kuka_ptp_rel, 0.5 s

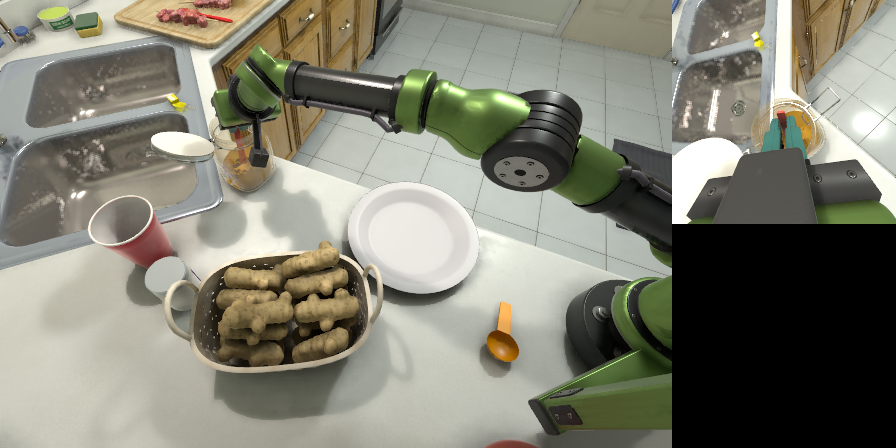R joints -49 66 -13 33 -21 50 33, 565 481 135, 63 24 -74, 16 -97 -18, 10. Camera 46 476 533, 51 -19 -84, -35 -94 0

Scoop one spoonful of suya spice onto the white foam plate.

PTP_REL {A1 4.94, A2 -3.47, A3 3.62, A4 0.89, A5 5.90, A6 3.23, A7 4.01}
GRIP(0.0)
